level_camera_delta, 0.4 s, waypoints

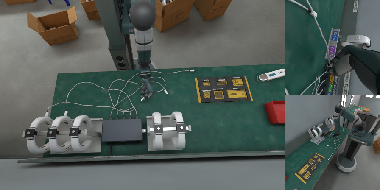R -21 912 301, -47 69 -54, 75 0 -66, 0, tips 15 36 124, 16 56 126, 7 45 63. Base. Camera 989, -3 94 33, 100 3 0

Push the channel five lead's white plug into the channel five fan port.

R499491503500500500500t501510497i502490496m500500500 B500500500
